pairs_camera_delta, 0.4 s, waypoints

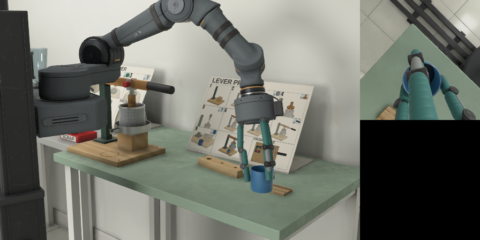R 207 139 1152, 10 99 -11, -72 -1 -69, 60. Base. Camera 484, 0 -98 -22

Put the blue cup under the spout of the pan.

position x=-105 y=-79 z=+30 rotation rx=+0.5 ry=+27.8 rz=+5.9 grip=-8 | base forward=+0 left=+0 turn_left=+0.0
